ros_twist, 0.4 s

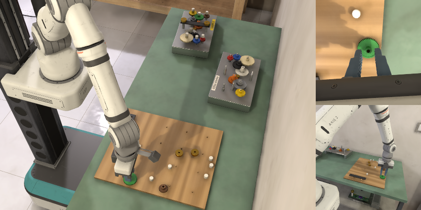R 454 -314 896, 0 0 -100, 10 -100 0, 22. Base. Camera 714 -822 1893, -20 62 -76, 95 31 0

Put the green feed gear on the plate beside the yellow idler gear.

twist: {linear: {x: 0.001, y: 0.000, z: -0.033}, angular: {x: 0.00, y: 0.00, z: 0.00}}
gripper: {position: 0.022}
cmd_vel: {linear: {x: 0.000, y: 0.000}, angular: {z: 0.000}}
